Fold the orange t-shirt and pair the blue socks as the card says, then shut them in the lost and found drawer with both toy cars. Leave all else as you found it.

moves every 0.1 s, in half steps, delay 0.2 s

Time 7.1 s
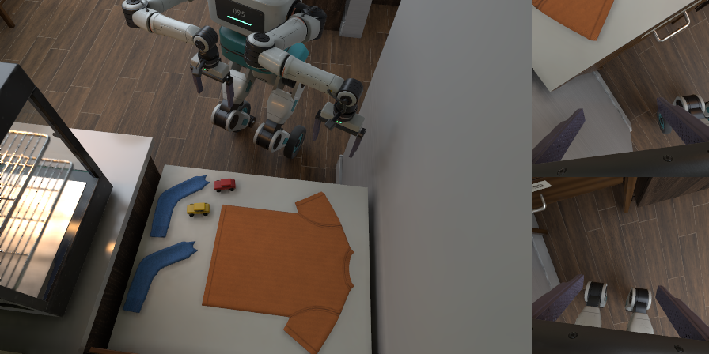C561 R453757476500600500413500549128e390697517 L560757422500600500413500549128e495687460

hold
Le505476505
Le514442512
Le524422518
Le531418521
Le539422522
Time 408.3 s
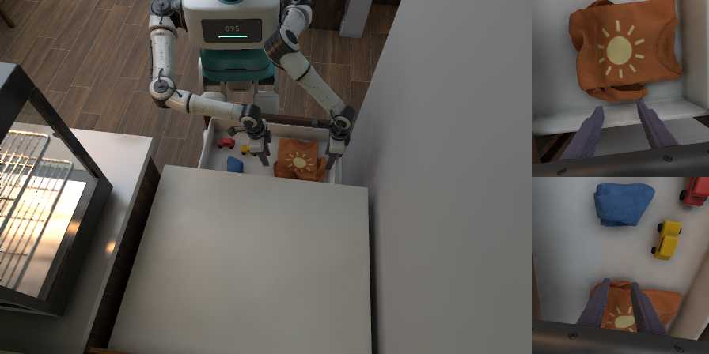C561 R503796432521598498510499599037e416726453 L562794430496600500510500599058e511683461

R504520503 L506522511
R504524503498500498495 L506526513500500498500
R504526503 L506528511500500498495
R502526502 L506528509498502498500
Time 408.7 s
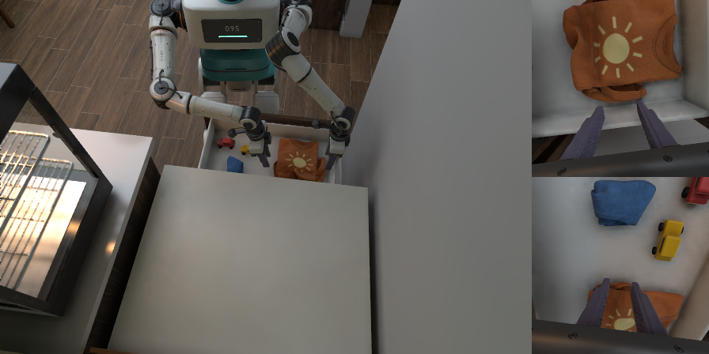C561 R503799433522597499510499599033e416727453 L563798432496600500510500599055e513684460

R504526503 L505530507
R502526502500502498500 L503530507500500498500
R502526500 L501530504
R502526500500500498500 L502530502
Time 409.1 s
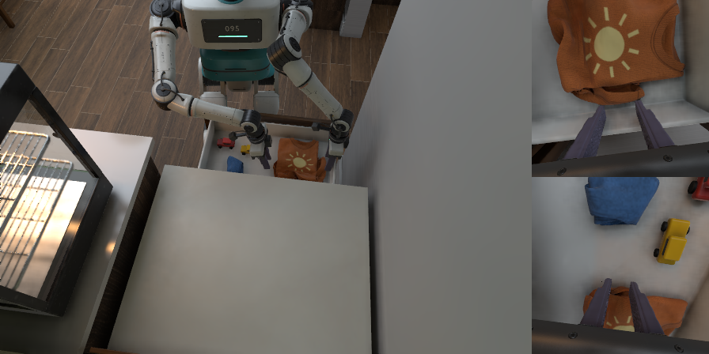C561 R504805433523597498510500599032e416730454 L564804434498600500511500599052e514687459

R504526501 L502532500
R502526500499500496500 L500530502
R502520500 L500524500
R502512500 L498516500
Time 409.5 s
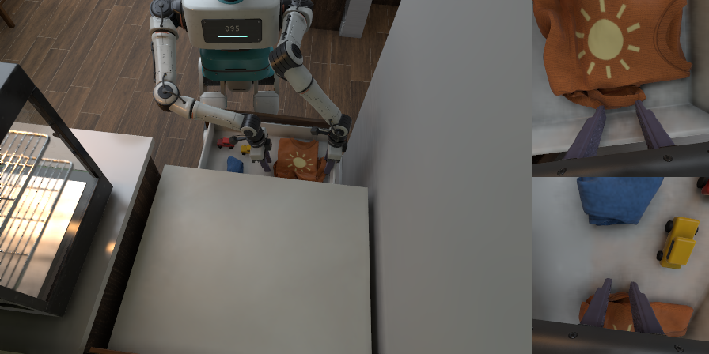C561 R504811434525597498511499599032e416733455 L564811435498600500511500599052e515692457

R502506500 L500508500
L500502500
L500500500500500498500
hold
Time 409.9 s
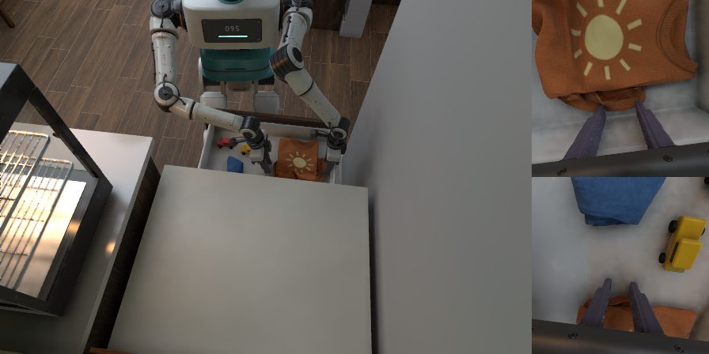C561 R505813434526597498511500599032e416735456 L564814435498600500511500599052e516695457

hold
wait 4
R502500498 L498500500499500504500
R506500499500500498500 L494502501499500506500
R510500500 L491502502500500510500
